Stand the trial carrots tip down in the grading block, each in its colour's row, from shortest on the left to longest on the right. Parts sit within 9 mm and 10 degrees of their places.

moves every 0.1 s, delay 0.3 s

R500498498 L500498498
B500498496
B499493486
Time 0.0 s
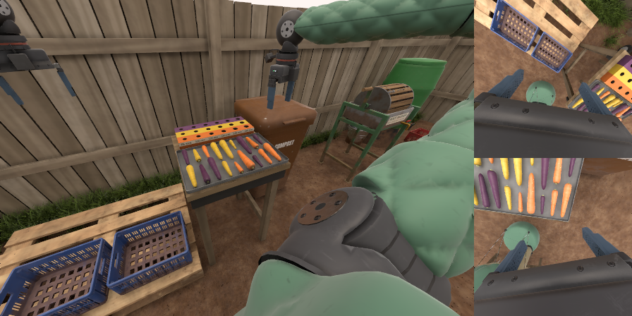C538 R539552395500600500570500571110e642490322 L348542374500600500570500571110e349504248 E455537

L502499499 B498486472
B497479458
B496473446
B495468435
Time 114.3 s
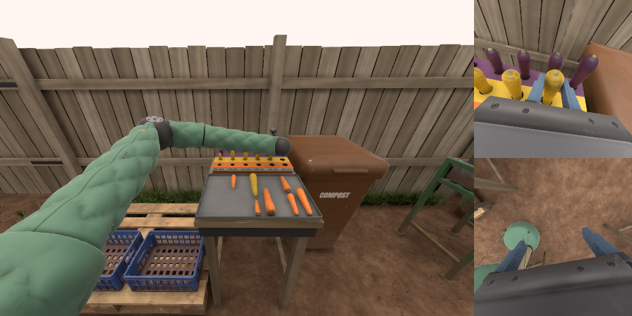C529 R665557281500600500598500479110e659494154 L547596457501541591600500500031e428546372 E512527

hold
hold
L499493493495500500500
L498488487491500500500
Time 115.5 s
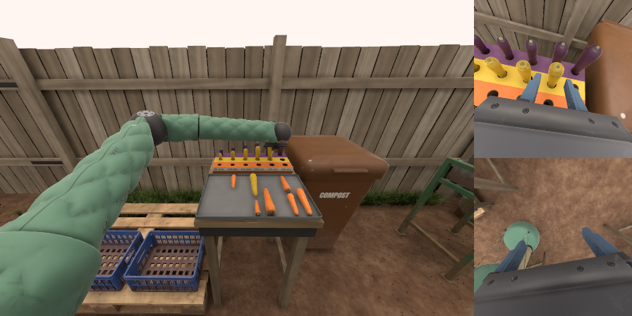C529 R665557281500600500598500479110e659494154 L544591448500567574600500500046e423540371 E512527

L473506481481500500500
L471508482480500500495e483507498
L468511482480500500500
L465513482481500500500
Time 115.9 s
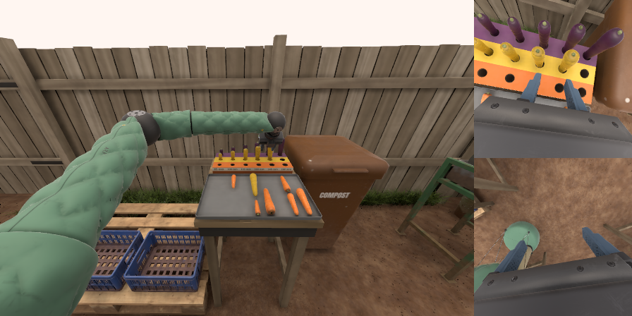C529 R665557281500600500598500479110e659494154 L537592440500584554600500499046e417541370 E512527

L462515482480500500500
L462515483481500500500
L461516484481500501500
L461517484481500501500
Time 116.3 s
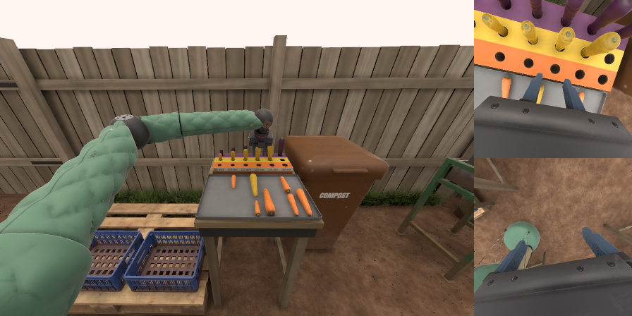C529 R665557281500600500598500479110e659495154 L525597433500596529600500499041e407544369 E512527

L462516484480500500500
L465515486481500500500
L469514487480500500500
L473512489481500500500
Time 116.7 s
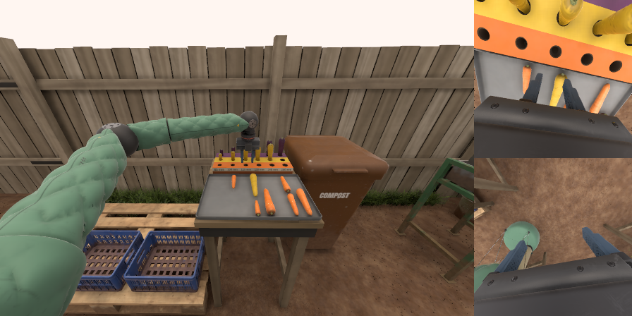C529 R665557281500600500598500479110e659495154 L509604427500600502600500499041e397550367 E512527

L481508491485500500500
L487504494489500501500
L494501496494500501500
hold
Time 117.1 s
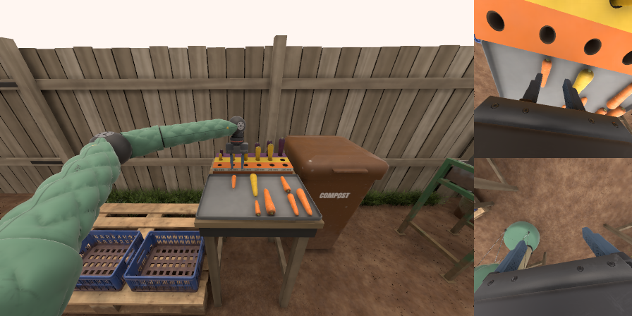C529 R665557281500600500598500479110e660495154 L497611421500597475600499499041e391557365 E512527

hold
L498510499500500500500e505505502
L498521499499500500500e507509503
L498527500
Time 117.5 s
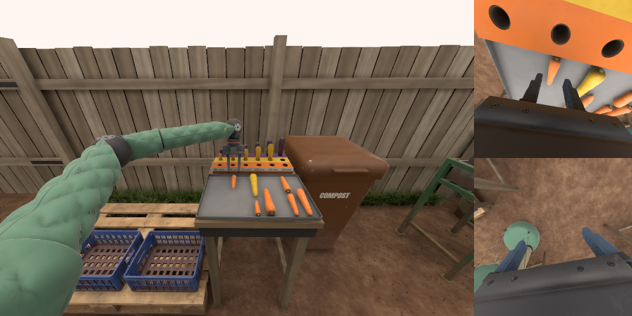C529 R665557281500600500598500479110e659495154 L494612420500594465600500499041e391559365 E512527

L499523500
L499517499
L500510499
L499504499
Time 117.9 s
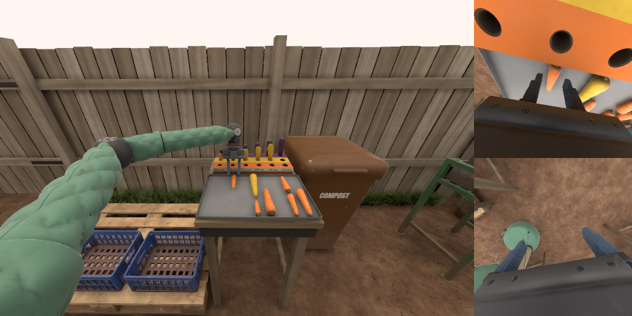C529 R665557281500600500598500479110e660495154 L494619420500593464600500499041e392562365 E512527

hold
hold
L499499500500500500495
hold
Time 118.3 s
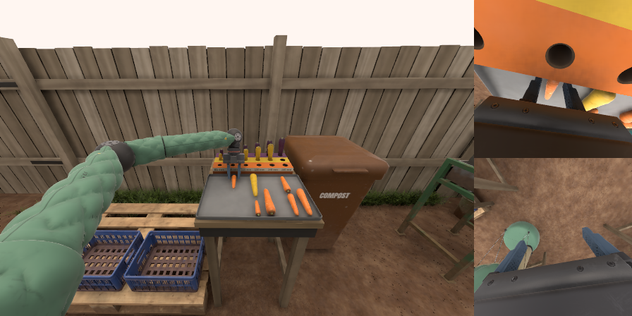C529 R665557281500600500598500479110e659495154 L494625420500593464600500499041e392564365 E512527

hold
L499498499500500499495
hold
L499498499501500500495
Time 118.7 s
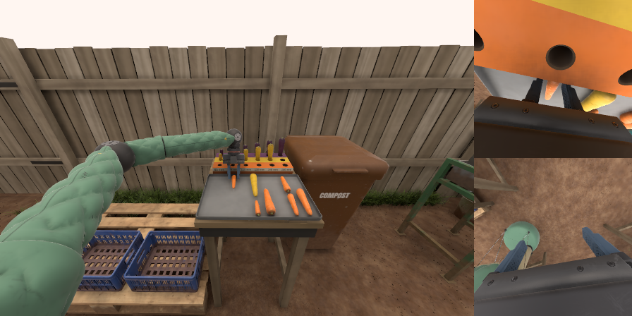C529 R665557281500600500598500479110e659495154 L494625420499593464600500499036e392564365 E512527

hold
L499499499500500500495
hold
L499499499500500500495
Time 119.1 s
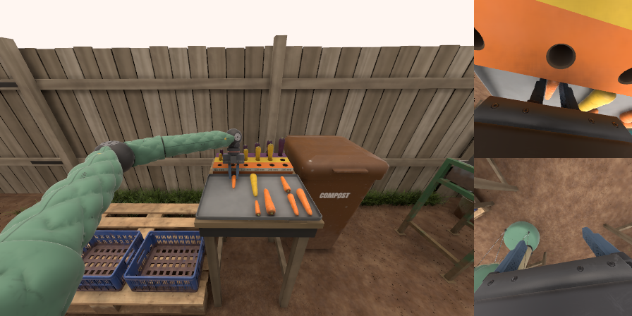C529 R665557281500600500598500479110e660495154 L494625420500593464600500499026e392564365 E512527

hold
L499499499500500500495
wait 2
L499493501505499500500
L499487503510499501500
L499482505514498501500
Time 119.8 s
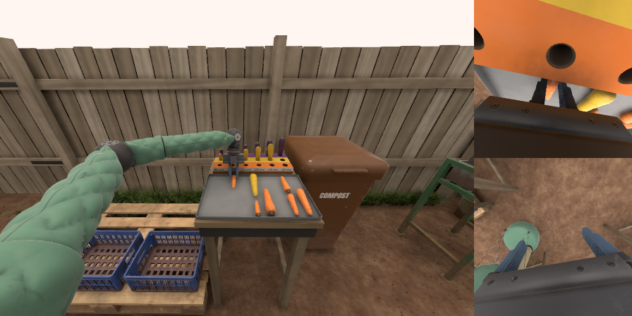C529 R665557281500600500598500479110e659495154 L494625420500593464600500499022e392564365 E512527

L499482506517498502500
L498482508519497502500
L498481509519497502500
L498480509519497502500e495484497
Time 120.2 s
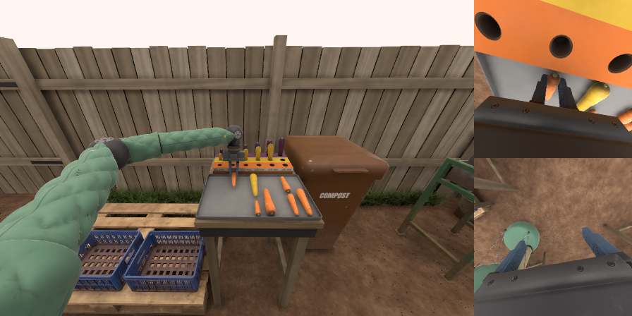C529 R665557281500600500598500479110e659495154 L494619422498598482600502502022e388559364 E512527

L498478510519498502500e498482498
L498478510519498502500
L498477510519497502500
L498478510519497502500
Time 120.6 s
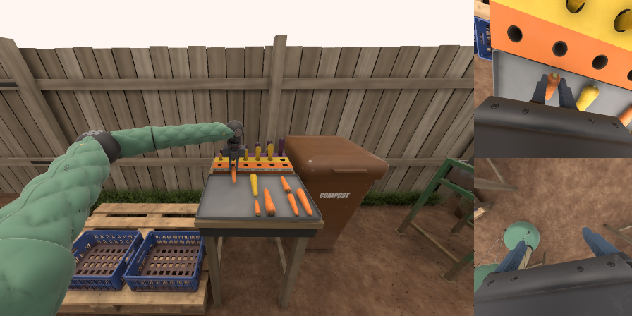C529 R665557281500600500598500479110e660495154 L493613425496600505600504506022e385554362 E512527

L498478511519497502500
L498479511519497503500
L498479510519497503500
L498480510519498502500
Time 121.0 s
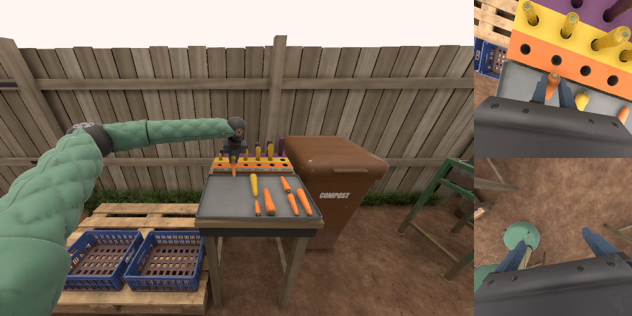C529 R665557281500600500598500479110e660495154 L493604430492595531599505511022e382548361 E512527

L497481510519498502500
L497483509519497502500
L498485509519497503500
L498486508519497503500
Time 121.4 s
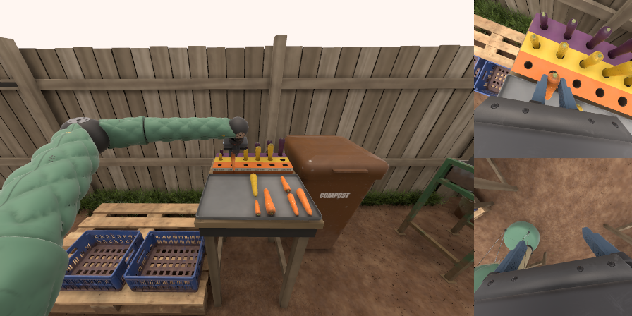C529 R665557281500600500598500479110e660495154 L492596435487583555599504516022e382543360 E512527

L498487507520497502500
L497491505520498502500
L498493505519498502500e509500504
L498497504515498502500
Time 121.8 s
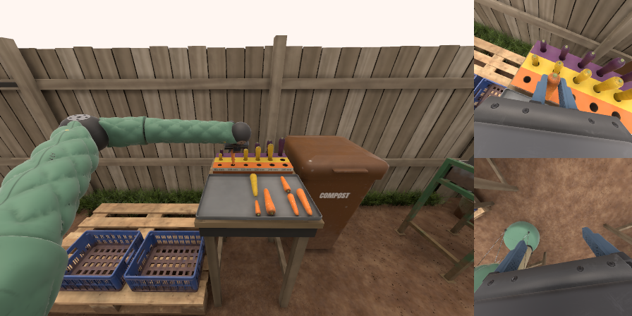C529 R665557281500600500598500479110e660495154 L492590439482565574598503521022e382541360 E512527

L499499502511498501500
L498501500506499501500
hold
hold
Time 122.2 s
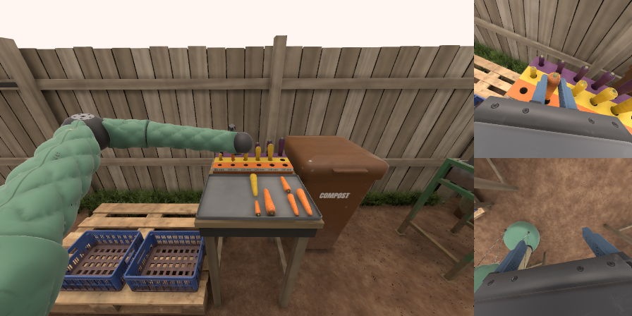C529 R665557281500600500598500479110e660495154 L492589441478545587597500525022e384541360 E512527

hold
L500508499
L500518499501500500500
L500526499
L499528499
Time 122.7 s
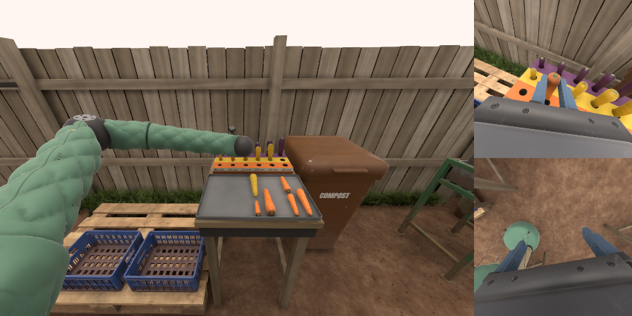C529 R665557281500600500598500479110e660495154 L491589441477542588597500525022e384542360 E512527

L499525499500500499500
L499520499
L499513499
L499506499500500500515
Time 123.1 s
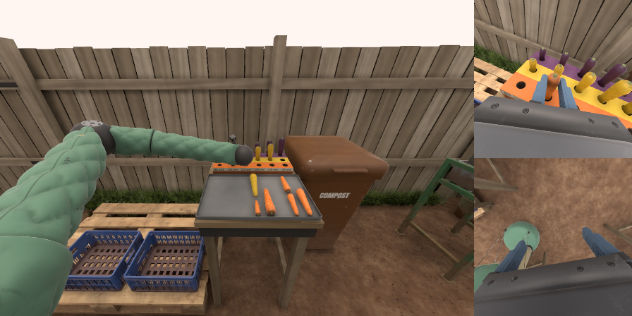C529 R665557281500600500598500479110e660495154 L492600441477541588597500525022e385546362 E512527

hold
hold
hold
hold
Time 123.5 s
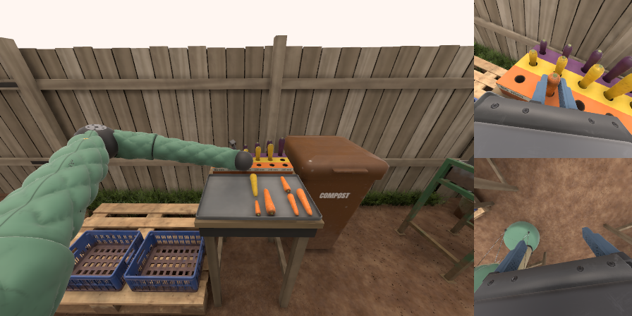C529 R665557281500600500598500479110e660495154 L492605441477541588597500525031e386550362 E512527

hold
L502495487
L507492474499500500500
L512492460496502499500
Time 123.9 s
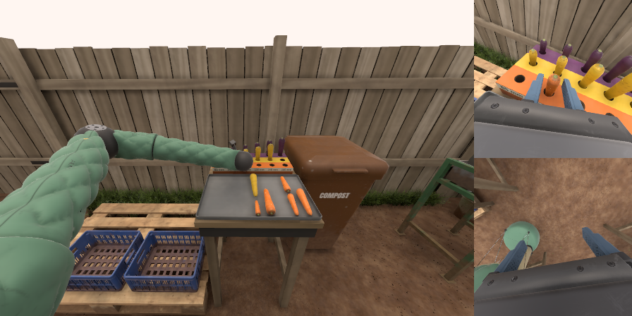C529 R665557281500600500598500479110e660495154 L492605441477541588597500525037e386550362 E512527

L516496451493504499500
L518500445489505499500
L519503444487506499500
L518505444487506498500
